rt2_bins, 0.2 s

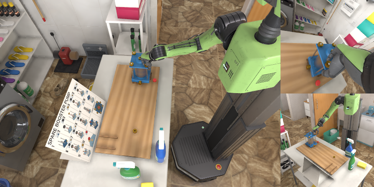R 398 -387 211, 1 0 -100, 43 -90 0, 23, tips 15 22 125, 16 77 126, 6 44 74, -10 40 66. Base. Camera 532 426 1169, -5 -54 -84, -98 19 -7

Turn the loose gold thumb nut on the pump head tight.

0 119 128 128 128 128 122 193 128 128 128 128 129 128 128 128 128 128 128 128 128 128 128
